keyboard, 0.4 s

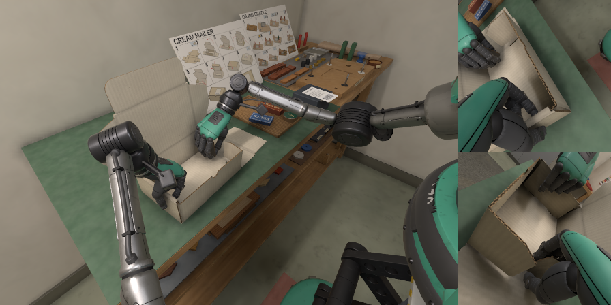R -57 461 534, -15 99 2, -64 -8 -76, 4, tips 19 40 121, 20 60 124, 4 57 125, -13 55 121, -28 57 109. L -148 437 330, -19 97 -15, -58 -23 -78, 4, tips 16 -33 123, 16 -58 123, 7 -46 63, -11 -43 56, -22 -42 51. Base. Camera 477, -1 65 76, 100 1 0

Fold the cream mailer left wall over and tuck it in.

R> z2 L> r2 s1 i4 l3 x4 thumb -1 -1 0
